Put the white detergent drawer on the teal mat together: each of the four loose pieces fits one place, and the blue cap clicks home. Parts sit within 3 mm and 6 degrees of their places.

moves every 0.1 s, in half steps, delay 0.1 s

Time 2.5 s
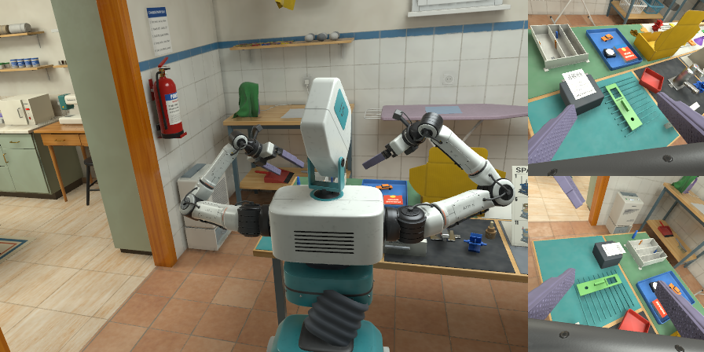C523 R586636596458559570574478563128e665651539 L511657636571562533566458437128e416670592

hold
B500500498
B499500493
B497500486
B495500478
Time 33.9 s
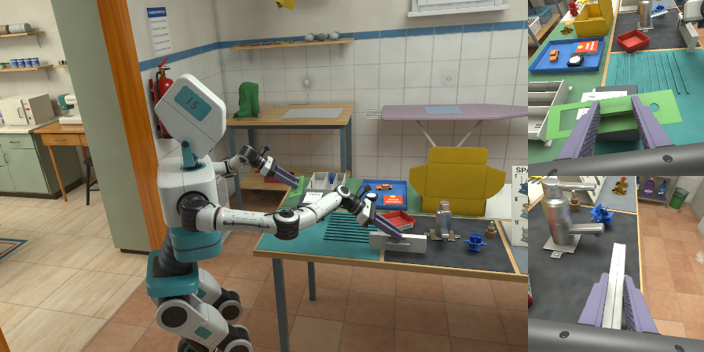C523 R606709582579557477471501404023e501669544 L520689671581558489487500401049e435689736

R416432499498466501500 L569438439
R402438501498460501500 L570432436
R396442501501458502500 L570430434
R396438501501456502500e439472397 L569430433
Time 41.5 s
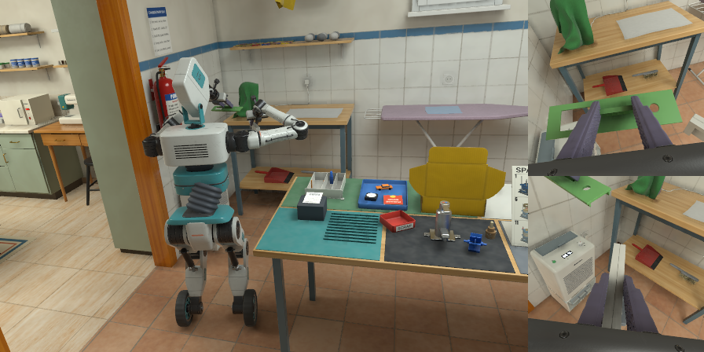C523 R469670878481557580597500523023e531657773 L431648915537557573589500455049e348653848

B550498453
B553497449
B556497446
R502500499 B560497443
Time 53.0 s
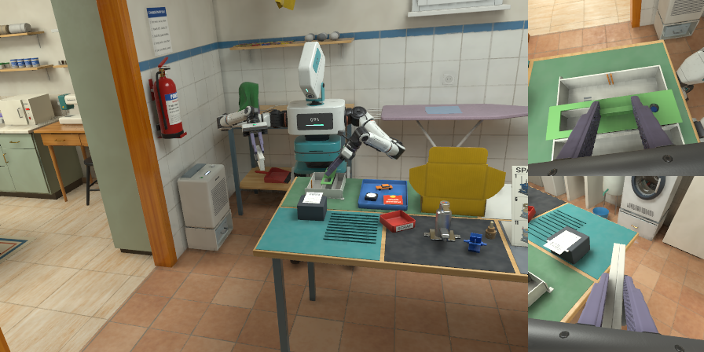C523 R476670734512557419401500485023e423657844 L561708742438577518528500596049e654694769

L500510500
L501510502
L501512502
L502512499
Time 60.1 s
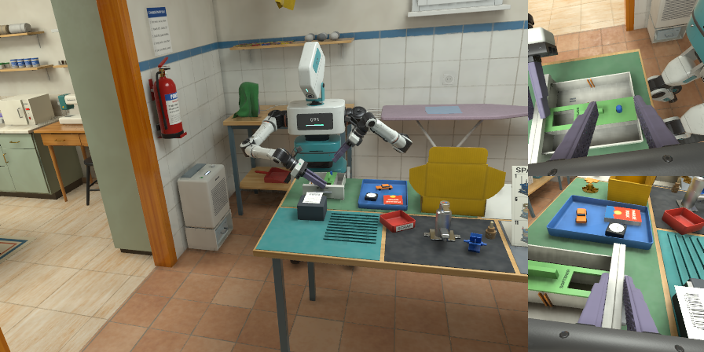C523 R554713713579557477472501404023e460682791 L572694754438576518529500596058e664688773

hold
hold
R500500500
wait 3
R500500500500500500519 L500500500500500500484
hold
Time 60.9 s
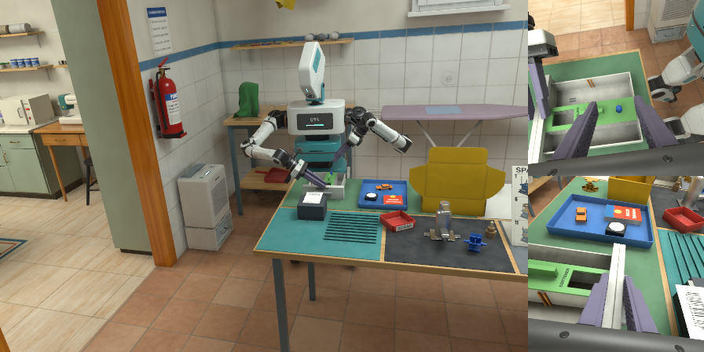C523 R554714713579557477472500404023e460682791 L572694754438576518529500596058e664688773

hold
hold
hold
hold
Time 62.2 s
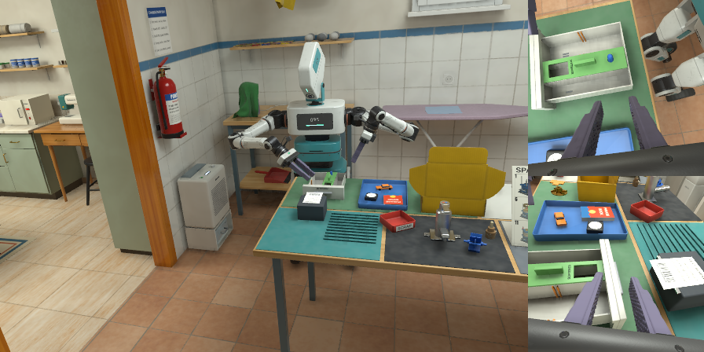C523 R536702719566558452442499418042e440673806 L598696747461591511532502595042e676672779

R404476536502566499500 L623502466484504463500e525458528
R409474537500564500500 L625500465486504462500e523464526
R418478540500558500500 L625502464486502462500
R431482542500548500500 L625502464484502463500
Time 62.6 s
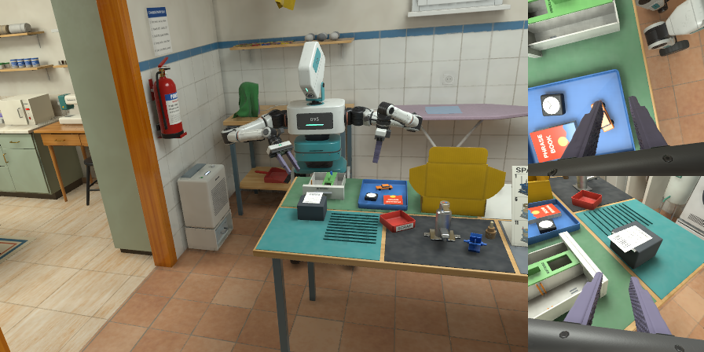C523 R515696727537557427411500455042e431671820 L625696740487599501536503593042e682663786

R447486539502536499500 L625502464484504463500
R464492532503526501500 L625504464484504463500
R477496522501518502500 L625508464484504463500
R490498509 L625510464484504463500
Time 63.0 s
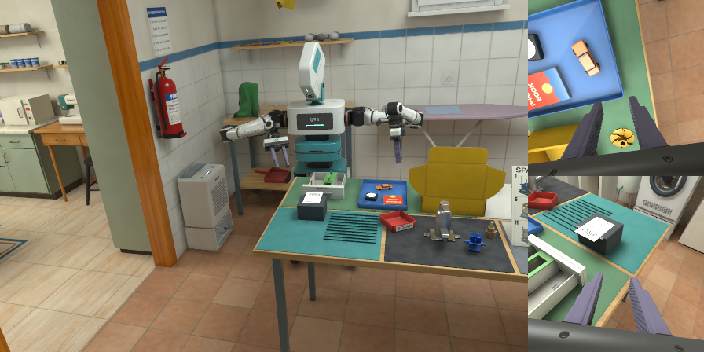C523 R503692736515557419402500482042e429670825 L653697732513599490539504592042e686661792

L623514464484504463500
R500500500502500499500 L620520463484504463500
L617530464484504463500
L611542466485504465500
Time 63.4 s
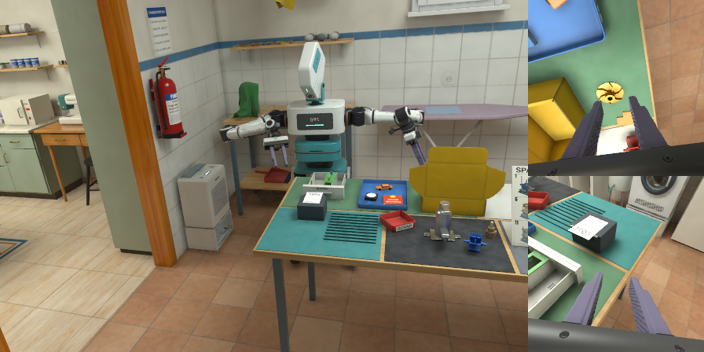C523 R502692737512557419401500486042e429669825 L680700724539590480542502591042e690661800

L601550469486504469500
L591554470487504473500
L575554473489504478500
L556552477493504485500
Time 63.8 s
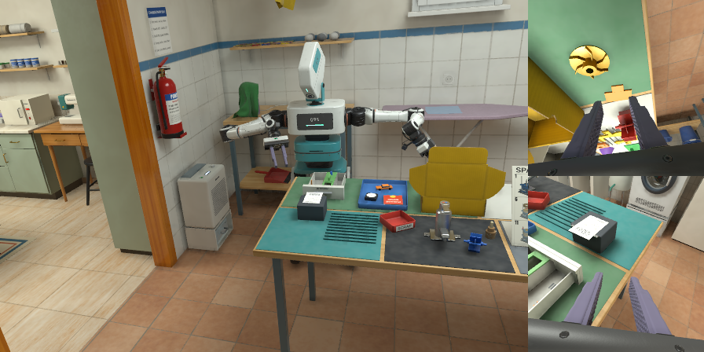C523 R502692737512557419401500486042e429669825 L703710718558576471544500590042e693661807

L538546482496502493500
L521540485
L510528491
L503514497
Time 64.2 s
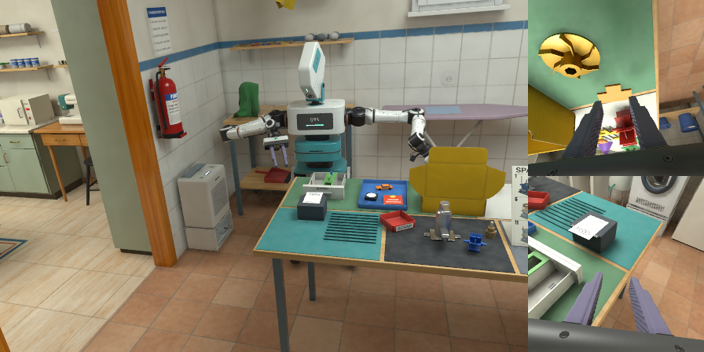C523 R502692737512557419401500486042e429669825 L713720714563571468546500589042e693662807

hold
hold
hold
L508516493
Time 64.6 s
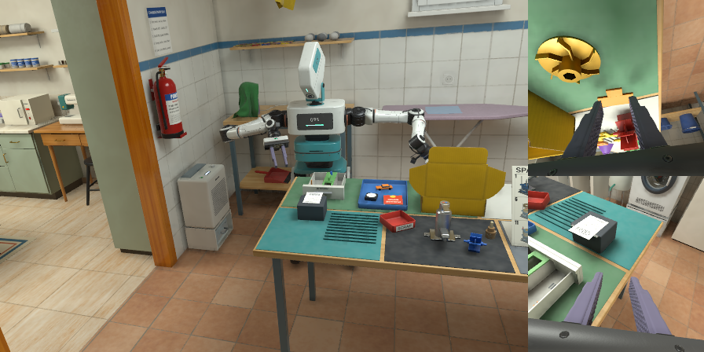C523 R502692737512557419401500486042e429669825 L713722714563571468546500589042e693662807

L517532488
L520532490499500498500
L515522493
L507512496
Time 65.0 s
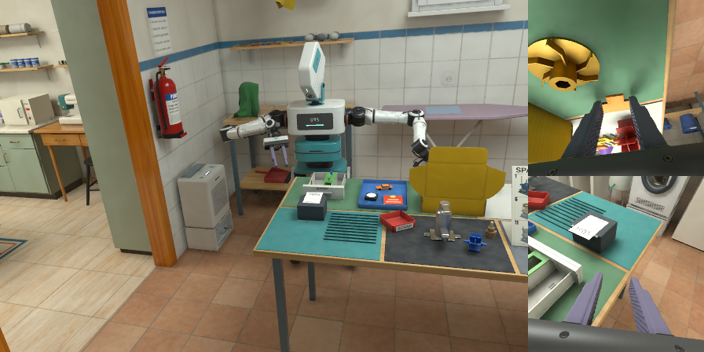C523 R502692737512557419401500486042e429669825 L716727712563571468546500589042e692664805

hold
L500502500
hold
L500502500500502500460
L500502500500502500460
L500502500500500500460
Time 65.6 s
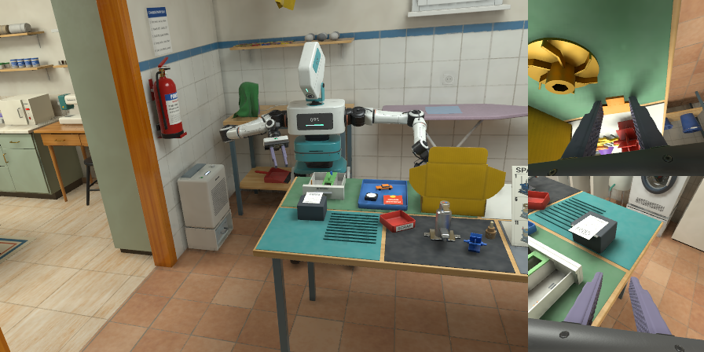C523 R502692737512557419401500486042e429669825 L717728712563570467546500589042e692664805

L500502500501500502460
hold
hold
L500498500
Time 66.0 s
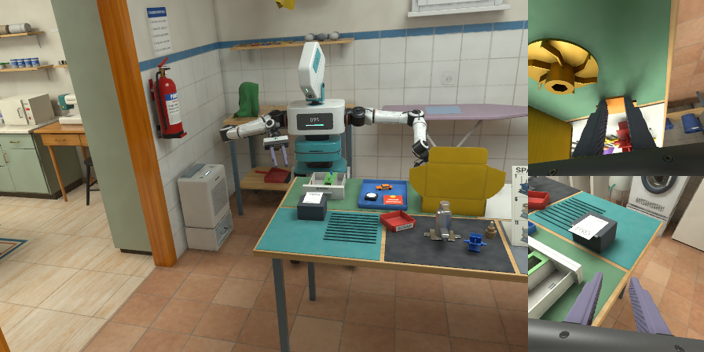C523 R502692737512557419401500486042e429669825 L717728712563571467546500589027e692664805

L500478500
L496452499500498500500
L475432506498490507500
L452424513495482512500
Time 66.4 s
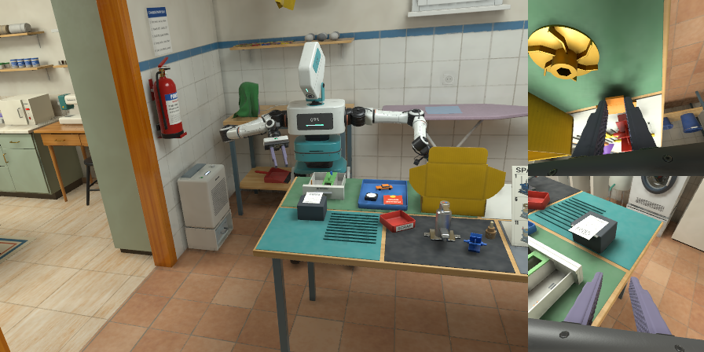C523 R502692737512557419401500486042e429669825 L716721712562571468545501589027e692663806

L431424519495476516500
L419426521496474520500
L410430521496472522500
L408438522496470520500e481500452
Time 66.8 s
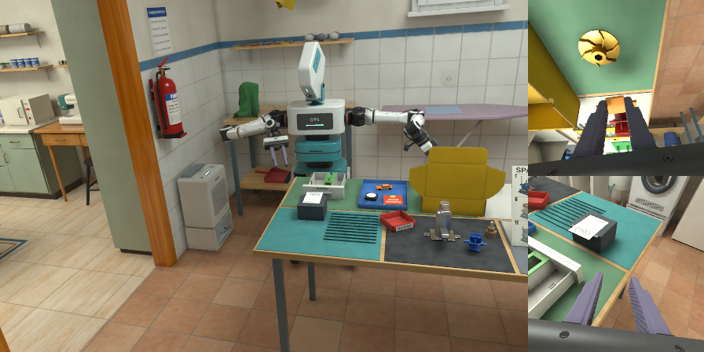C523 R502692737512557419401500486042e429669825 L700705716557578475528510595027e691663802

L422454520495474518500e481498458
L438472515496478516500e486498469
L445482513498482513500e487492473
Re500500500 L445482511498482513500e489472478
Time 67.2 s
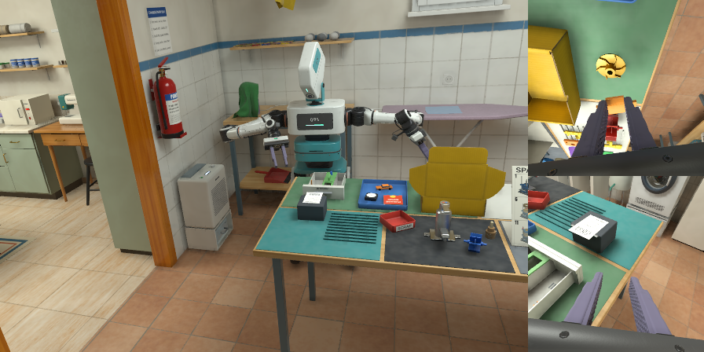C523 R502692737512557419401500486042e429669825 L684696720550584482509515598027e687662794

Re500502500 L435484514496480516500e491454484
L424486519495476518500e486452483
L415488522494472521500e486460483
L401494524493468525500e483468480
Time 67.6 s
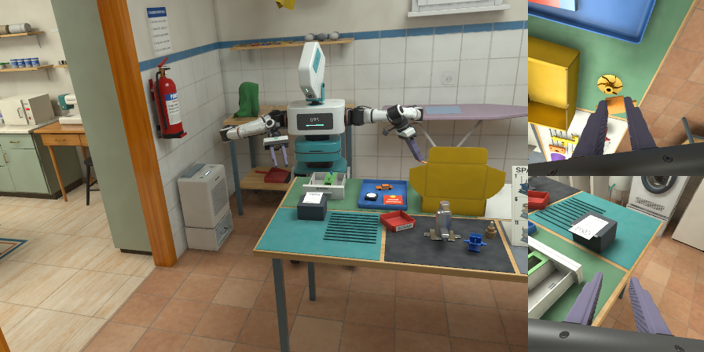C523 R502692737512557419401500486042e429670825 L669692724543589487491519598027e685654790

L388500524494464527500e479476473
L382502524492462530500e477478474
L380504525490462530500e481480479
L380504525490464530500e484486482
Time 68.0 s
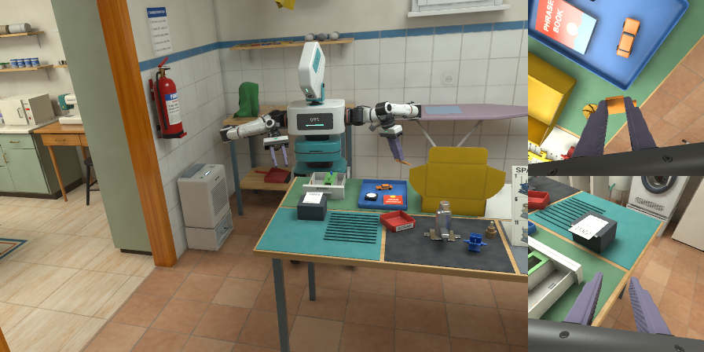C523 R502692737512557419401500486042e429670825 L645692729527596491461519590027e681648784

L377504523489466531500
L377504521488466529500
L379504521486466529500
L379504521484468530500
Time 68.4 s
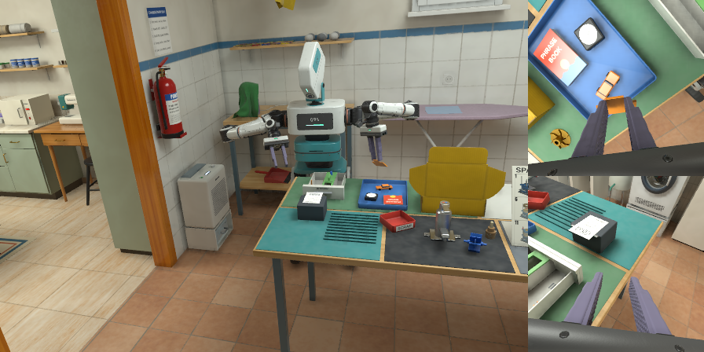C523 R502692737512557419401500486042e429670825 L615693735507599486433515572027e675645778

L381504520484470530500e476490478
L380504518482470531500e470486476
L379502516480470529500
L381504516477474528500
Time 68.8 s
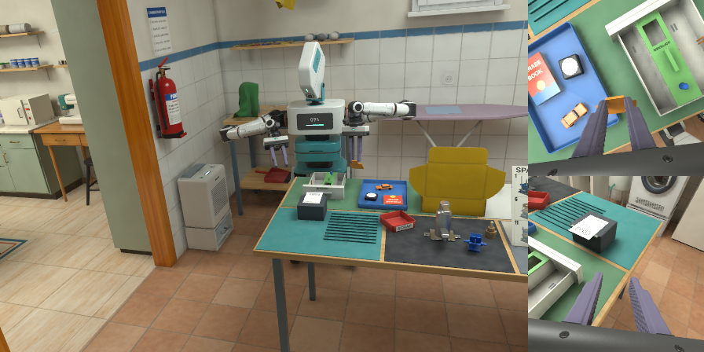C523 R502692737512557419401500486042e429670825 L593694739493597475417509556027e670643774

L381504516473476527500
L383502515468478525500
L385502515465480521500e397476450
L393506514466482519500e380476456
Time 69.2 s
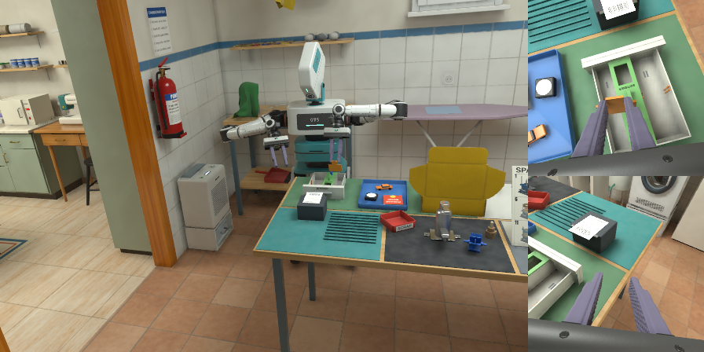C523 R502692737512557419401500486042e429670825 L567695742483586453408503539027e656640764

L409512511469484516500e382488463
L433524508477490513500e403500478
L458532505484494509500e433510485
L480534502
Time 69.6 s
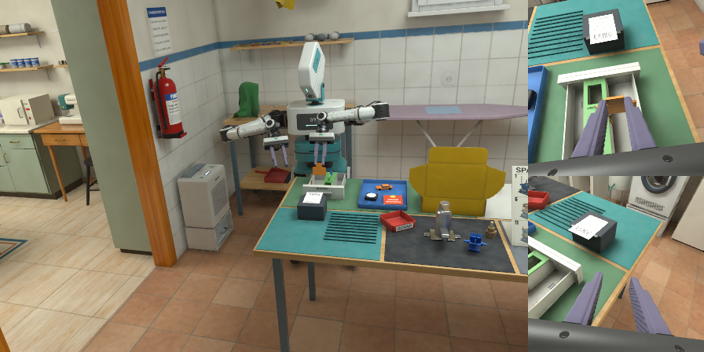C523 R502692737512557419401500486042e429670825 L549699744481573434404501529027e631637756

L496532501
L502518499
hold
hold
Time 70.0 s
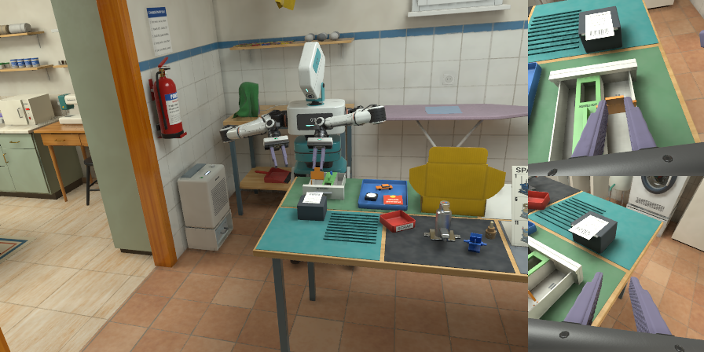C523 R502692737512557419401500486042e429670825 L548704745480571433404500528027e626640755

L500500500
L501502502
L499504504501500502500
hold
L501504502
L502506499
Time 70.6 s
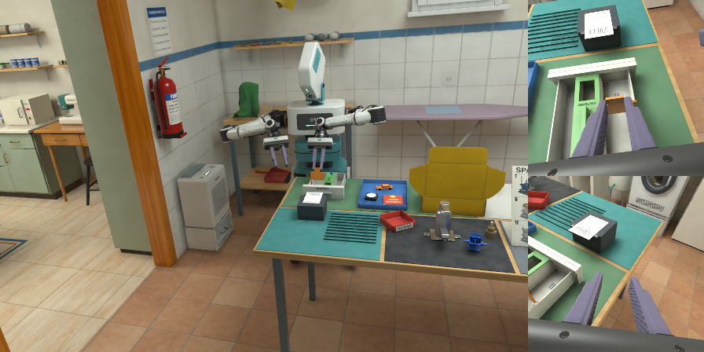C523 R502692737512557419401500486042e429670825 L548704745480571433404499528027e626641755

L500510500
L500512500
L500512500
L500510500
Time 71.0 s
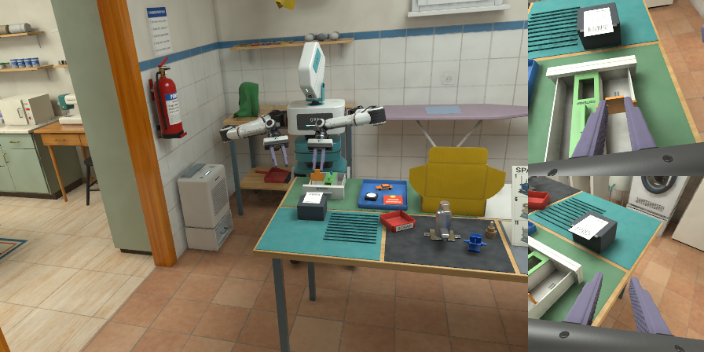C523 R502692737512557419401500486042e429670825 L548706745480571433404499528027e626642754

L500510500
L500512500
L500512500
L500512500
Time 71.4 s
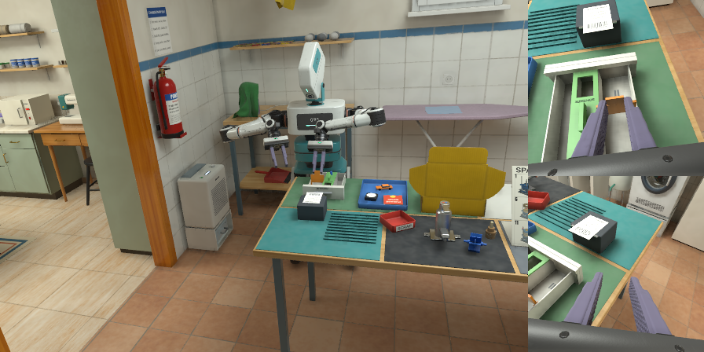C523 R502692737512557419401500486042e429670825 L548709745480572433404499528027e625643754

L500510500
L500510500
L500512500
L500512500
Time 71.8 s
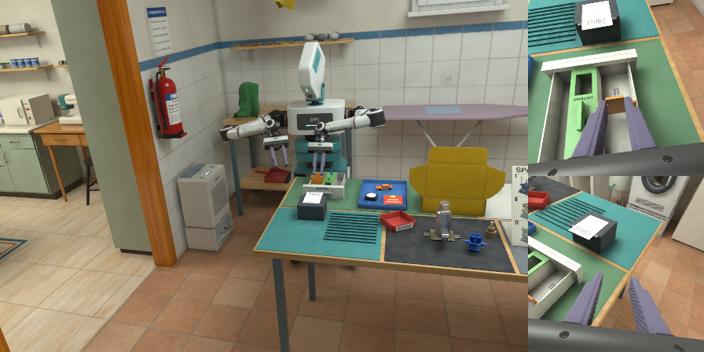C523 R502692737512557419401500486042e429670825 L548711745480571433404499528027e625645754

L500512500
L500510500
L500510500
L500512500
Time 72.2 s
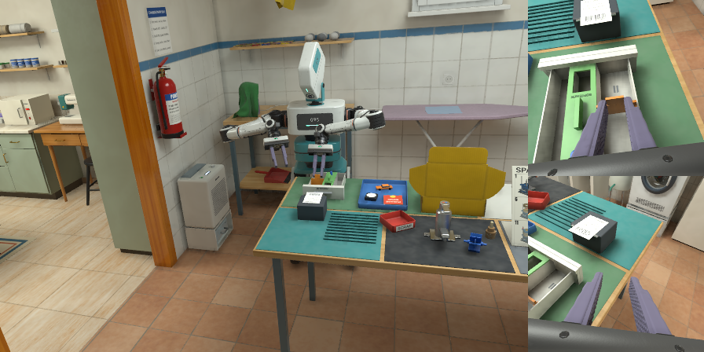C523 R502692737512557419401500486042e429670825 L548714745480571433404499528027e624647753

L500512500
L500512500
L500510500
L500508500
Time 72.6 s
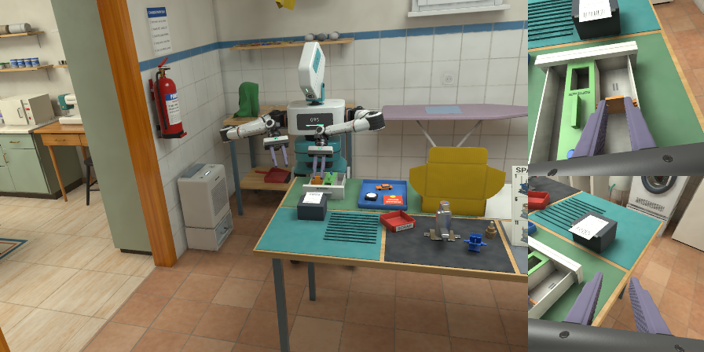C523 R502692737512557419401500486042e429670825 L548716745480571433404499528027e624648753

hold
hold
L500500500500500500500
hold
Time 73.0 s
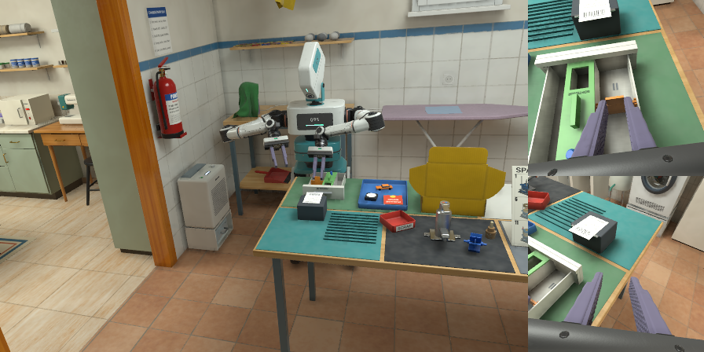C523 R502692737512557419401500486042e429670825 L548716745480571432404500528027e623649753

hold
hold
L500500500500500500510
hold
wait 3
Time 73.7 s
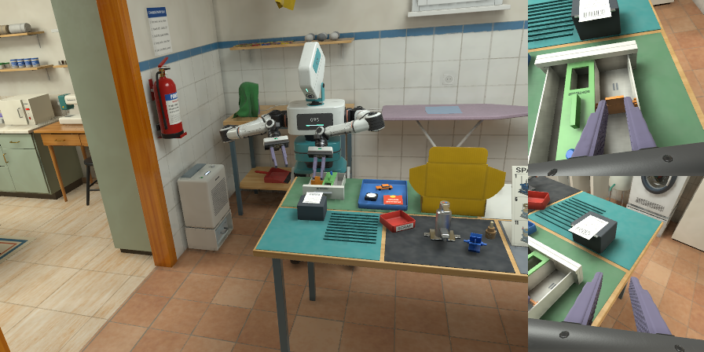C523 R502692737512557419401500486042e429670825 L548716745480571432404500528027e623649753

hold
L501496502
L504482511502500499500
L506462519
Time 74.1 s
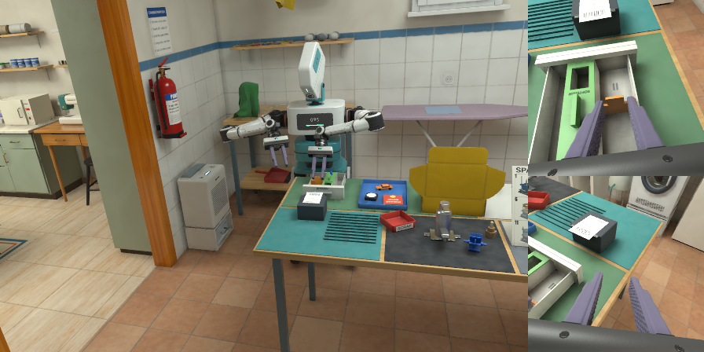C523 R502692737512557419401500486042e429670825 L548716746480571432404500528037e623649753

L505444524
L505432524
L504430520e505454511
L505434515
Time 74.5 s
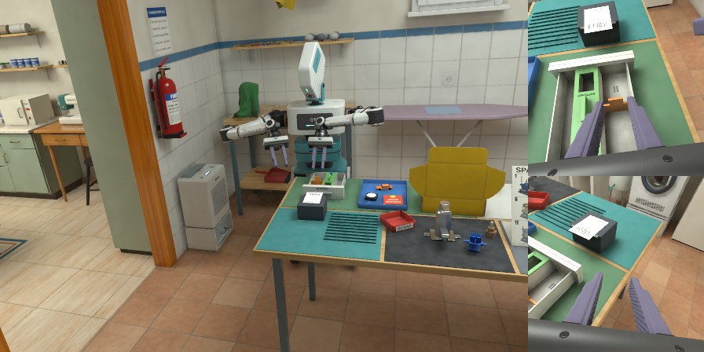C523 R502692737512557419401500486042e429670825 L549703751480571433404500529037e624642754

L505442515
L506454513
L505466509
L504478507
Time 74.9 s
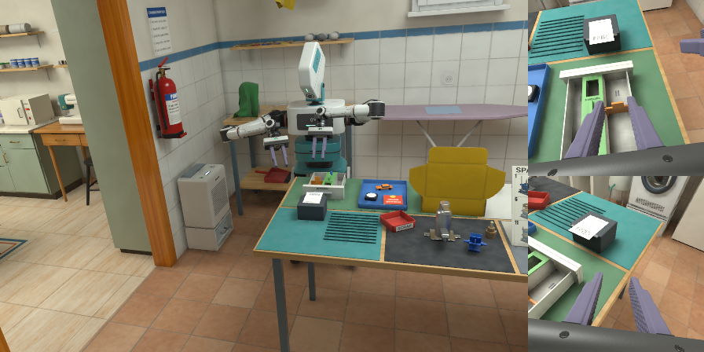C523 R502692737512557419401500486042e429670825 L550691754480571433404500529037e625635756

L503490503
hold
hold
hold
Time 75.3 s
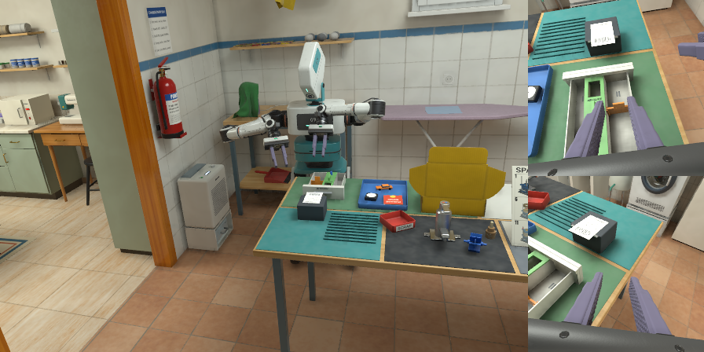C523 R502692737512557419401500486042e429670825 L551689754480571433404500528037e626633757

hold
hold
hold
hold
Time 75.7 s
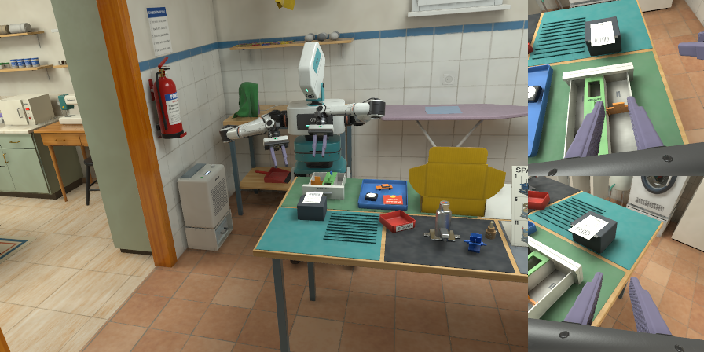C523 R502692737512557419401500486042e429670825 L551689754480571433404500528037e626633757

hold
hold
hold
hold
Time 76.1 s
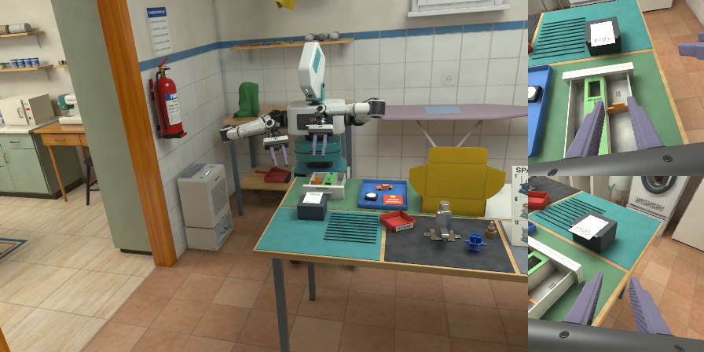C523 R502692737512557419401500486042e429670825 L551689754480571433404500528037e626633757

done
